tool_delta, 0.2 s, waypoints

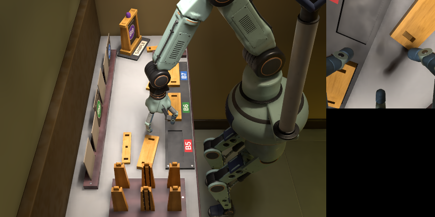R -25 1033 843, 0 100 0, -100 0 9, 92, tips 0 -54 147, 47 27 147, -47 27 147. Base. Camera 1095, 0 75 66, 100 1 0

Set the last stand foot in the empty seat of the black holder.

R557520500500501506500t500500500i500500500m500500500 B500500500
